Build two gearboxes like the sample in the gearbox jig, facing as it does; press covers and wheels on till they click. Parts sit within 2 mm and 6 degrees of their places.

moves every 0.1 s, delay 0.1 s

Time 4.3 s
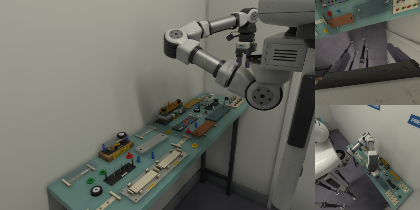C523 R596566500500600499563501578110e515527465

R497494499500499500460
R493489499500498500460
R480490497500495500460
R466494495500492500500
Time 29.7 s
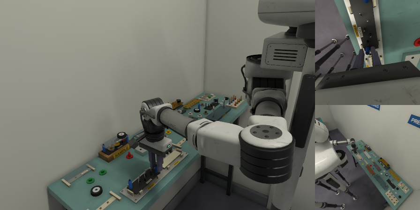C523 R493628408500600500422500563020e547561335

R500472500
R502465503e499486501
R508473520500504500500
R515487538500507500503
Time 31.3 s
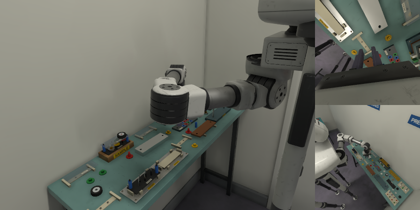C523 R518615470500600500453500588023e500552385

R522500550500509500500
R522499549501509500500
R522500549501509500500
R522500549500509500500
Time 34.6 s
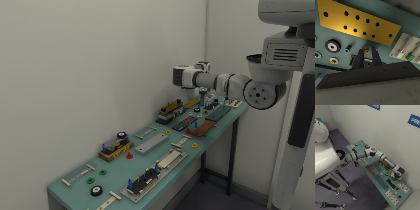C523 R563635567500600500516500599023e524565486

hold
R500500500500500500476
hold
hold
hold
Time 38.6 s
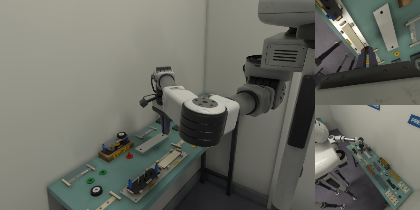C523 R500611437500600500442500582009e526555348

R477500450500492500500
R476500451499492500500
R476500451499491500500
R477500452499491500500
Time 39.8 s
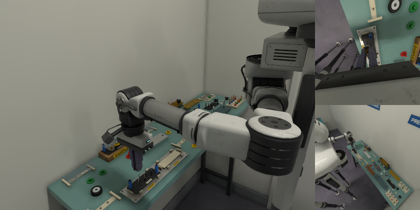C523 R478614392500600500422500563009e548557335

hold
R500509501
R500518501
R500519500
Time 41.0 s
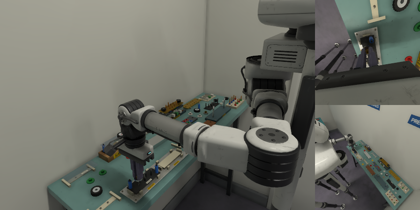C523 R478624392500600500422500563009e548563335

hold
hold
R500503500
R500507500
R500511500
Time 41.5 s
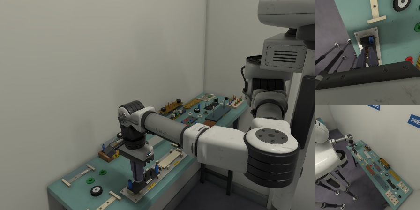C523 R478625392500600500422500563009e548564335

R500512500
R500511500
R500509500500500500510
R500505500
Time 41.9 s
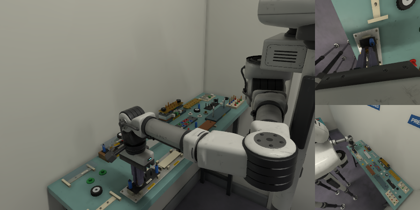C523 R478630392500600500422500563009e548566335

hold
hold
hold
hold
R500493500
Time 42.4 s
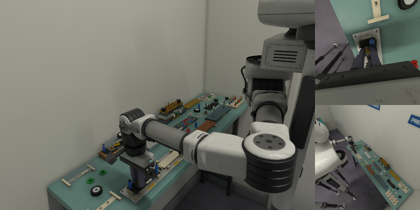C523 R478630392500600500422500563019e548566335

R500485500
R500473500
R501466503500499500500
R508473518500494500500
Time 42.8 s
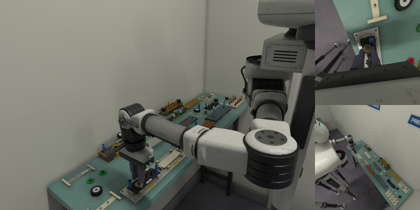C523 R478622392500600500422500563019e548561335

R515486535500489500504
R519495545500486499500e481497509
R520499548500486500500e477500512
R520500548500485500500e476501512
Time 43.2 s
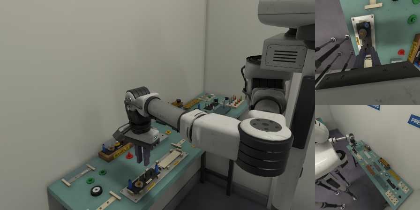C523 R484617406500600500413500550019e541559338

R520500548500485500500
R520500548501485500500
R521501548501485500500
R520500548501485500500
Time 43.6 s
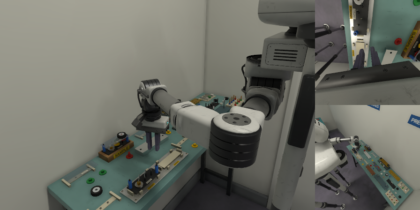C523 R493617426500600500405500530023e529558345

R520500548501485500500
R520500548500485500500
R520500547500485499500
R521500547501485499500e468501538
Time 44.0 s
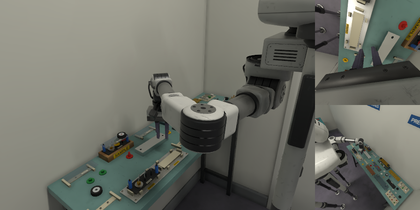C523 R501617446499600499400500509023e515556359

R521500548501485500500e469501541
R521500548501485500500e470501548
R520500548500485500500
R520501548501485500500
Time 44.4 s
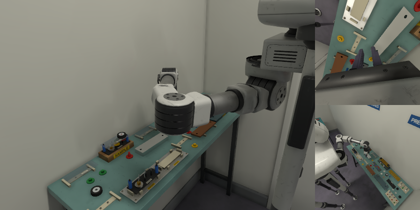C523 R510616466500600500401500487023e502556379

R520500548501485500500
R520499548501485500500
R521500547500485500500
R521500547500485500500
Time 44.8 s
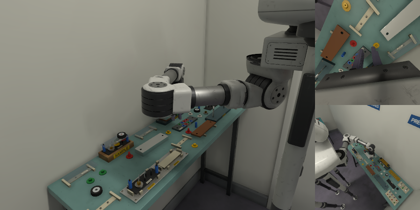C523 R518617486500600500406500466023e495555402

R521500547501485500500
R520500548501485500500
R520500548501485500500
R520502547500485500500e505503554
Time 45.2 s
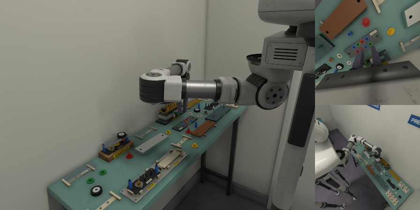C523 R527617506500600500415500447023e493554425

R520504547500485500500e507506550
R520508546501486500500
R519513545501487500500
R517520537501488500500
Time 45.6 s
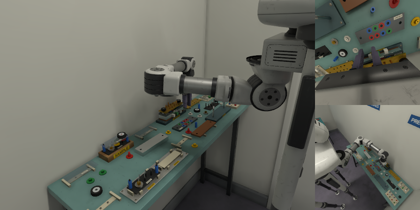C523 R535619525500600500429499430023e498557446

R513525528501491500500
R506523516501495500500
R502518507
R500510502
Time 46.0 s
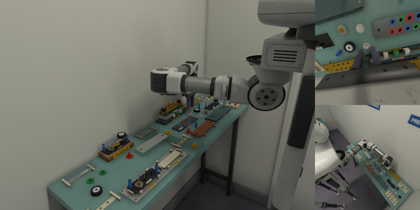C523 R540629536500600500437500422023e501561455

R501503500500500500500
hold
hold
R499503500
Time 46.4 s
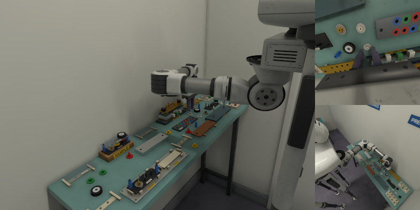C523 R540630536500600500437500422023e501562455

R499506501
R499509501
R500511501
R500510501
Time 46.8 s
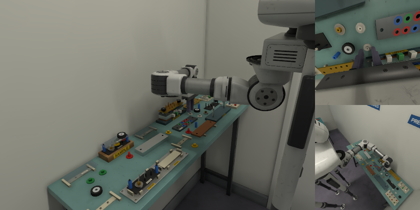C523 R540633536500600500437500422023e501563455

R500507501
R499504500
hold
hold
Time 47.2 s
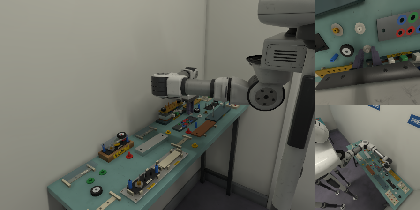C523 R540636536500600500437500422023e501565455

R500500500500500500477
hold
hold
hold
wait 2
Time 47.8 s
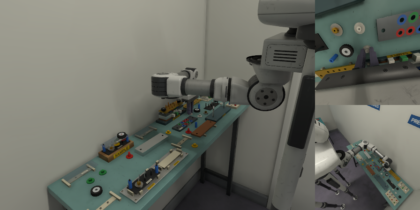C523 R540636536500600500437500422009e501565455

hold
hold
R500493499
R500484498
R497474494500502500500
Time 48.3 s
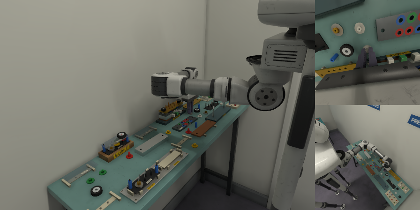C523 R540633536500600500437500422009e501563455

R494467487500504500500
R490466476500508500500
R486469466500511500500
R482475459500513500500
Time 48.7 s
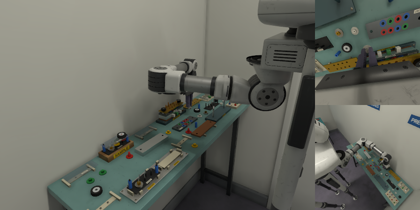C523 R536619527500600501429500429009e497555445

R480481455499514500500e489494452
R479487454499515500500
R480491454499515500500
R479494453499515500500
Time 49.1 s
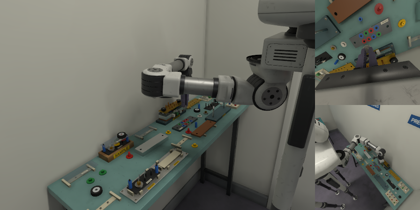C523 R527613508500600500416500446009e493553424

R479496453499515500500
R479498452499516500500
R479499452499516500500
R479500452500515500500
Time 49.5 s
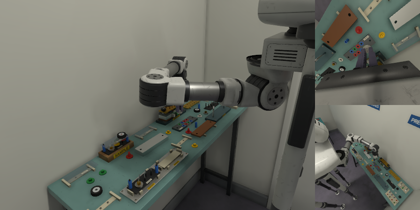C523 R518612488500600500406500466009e495553400

R479500453500515500500
R479500453499515500500e518506447
R479500453499515500500e521508450
R479500452499515500500
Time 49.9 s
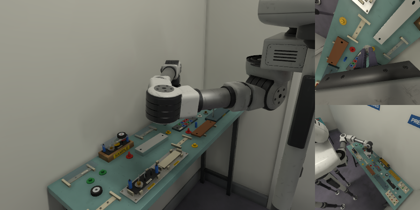C523 R510612468500600500401500488009e503556378

R479500452499516500500
R480501452499516500500
R479500453500515500500
R479500453500515500500
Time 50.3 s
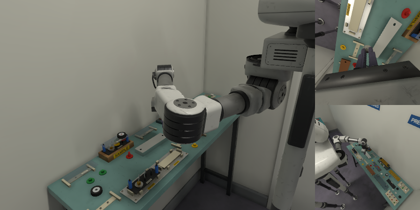C523 R501612448500600500401500510009e515558359

R479500452499516500500
R479500452499516500500
R480500452499515500500
R479500452500515500500e530508477
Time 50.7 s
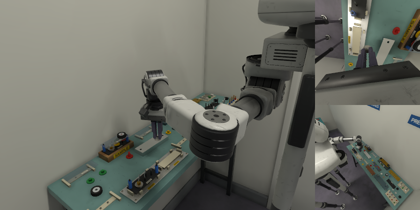C523 R492612428500600500405500532009e529559346

R479500453500516501500
R479500453500516501500
R480500454499515500500
R482501458499514500500
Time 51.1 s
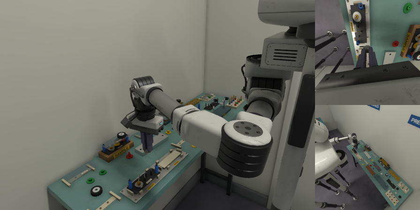C523 R483612409500600501415500552009e540562338

R484502463499512500500
R489505474499508500500
R494507485500505500500
R497506494
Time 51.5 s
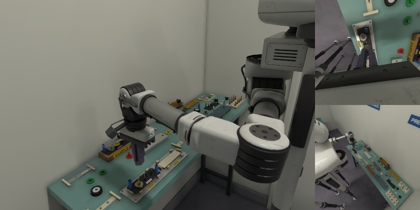C523 R479614397500600500422500563009e545563336

hold
hold
hold
hold
R500508501
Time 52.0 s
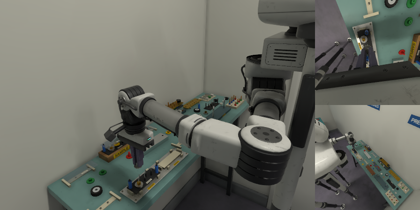C523 R478614397500600500422500563009e545563336

R500517501
R500518500
R499514500
R500510500
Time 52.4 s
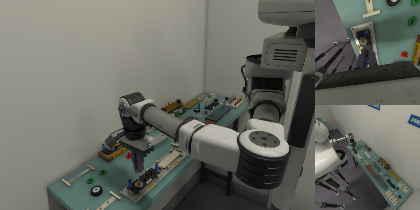C523 R478621397500600500422500563009e545566336

R500508500
R500506500
R500505500
R500504500
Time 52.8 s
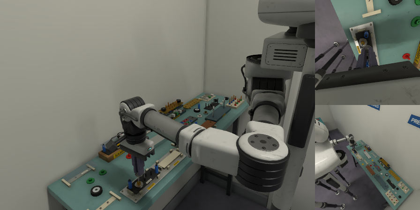C523 R478623397500600500422500563009e545567336

R500503500
R500502500
hold
hold
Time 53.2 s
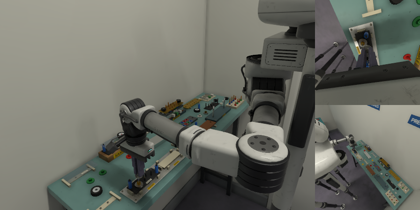C523 R478624397500600500422500563009e545568336

hold
R500504500
R500509500
R500512500
R500511500500500500510
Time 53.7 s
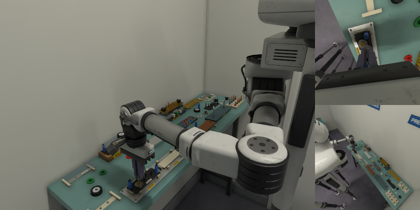C523 R478627397500600500422500563009e546569336

R500507500500500500509
Re501506500
hold
hold
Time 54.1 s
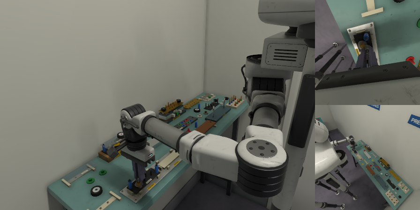C523 R478629397500600500422500563018e546571336

hold
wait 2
R500493500
R500485500
R500475502
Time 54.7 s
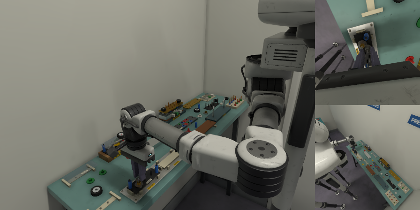C523 R478626397500600500422500563018e546570336

R502469508500500500505
R507473524
R513483540
R515493549
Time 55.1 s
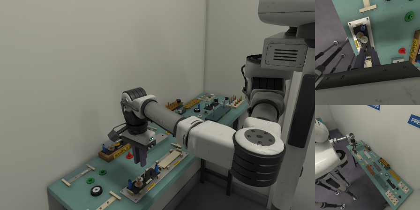C523 R481616406500600500422500563018e541564338

R515498551
R516500551
R516500551e468502523
R516500551e467503526
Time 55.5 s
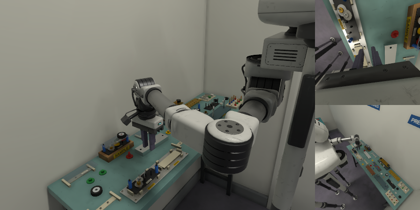C523 R488615427500600500422500563023e528563346

R516501551
R515501551
R516500551
R516500551
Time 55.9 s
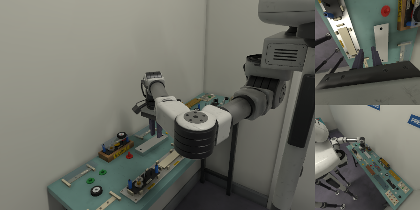C523 R494615448500600500422500563023e514563360

R516501551
R515503551
R515505550e475505547
R515510549
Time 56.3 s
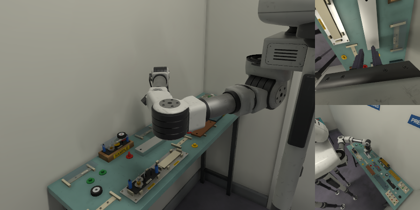C523 R501616470500600500422500563023e502562379

R515517546
R511525535
R507529523
R503525511
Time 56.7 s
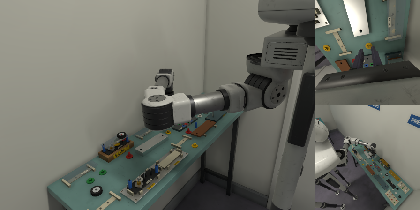C523 R506626485500600499422501563023e496567395

R501518504
R500509500
R500503500
hold
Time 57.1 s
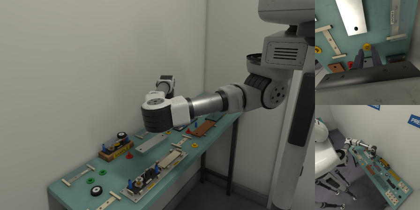C523 R506631486500600500422500563023e496569396

hold
R501505499
R501509499
R501511500
R500510500
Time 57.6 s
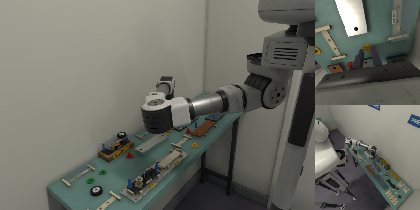C523 R506633486500600500422500563023e496571396

R500507500
hold
hold
R500500500500500500477
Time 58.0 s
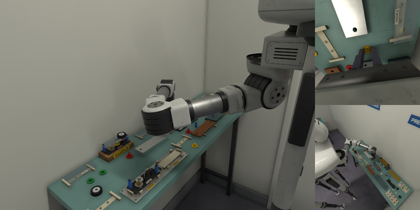C523 R506636486500600500422500563023e496572396

hold
hold
hold
hold
hold
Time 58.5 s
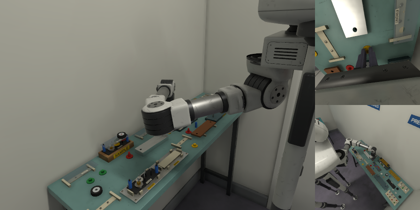C523 R506636486500600500422500563009e496572396

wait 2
R500493500
R500484498
R499474493
R497467486
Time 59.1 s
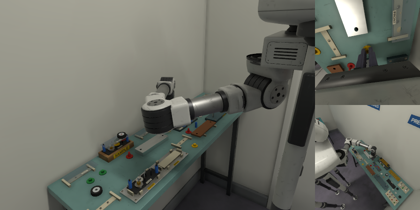C523 R506630484500600500422500563009e496568394

R493465475
R490468464
R488475455e518490455
R487481451e522494453
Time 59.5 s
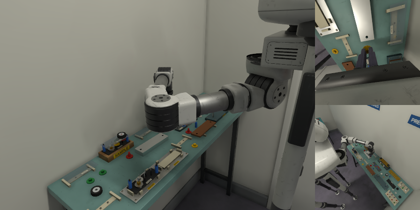C523 R502617471500600500422500563009e501562380

R486486450e526497453
R486490449
R487494448
R486496447
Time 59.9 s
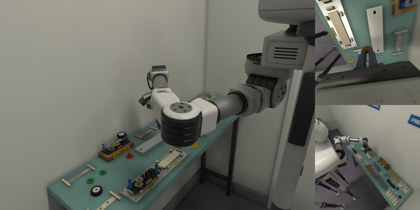C523 R497612449500600500422500563009e513561361

R486497447
R486499447
R486500448
R486500448
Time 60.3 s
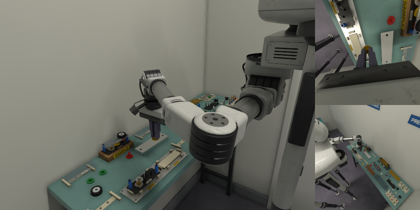C523 R491611427500600501422500563009e529561346

R486500448e534504478
R486500448e533505480
R487501452
R489502459
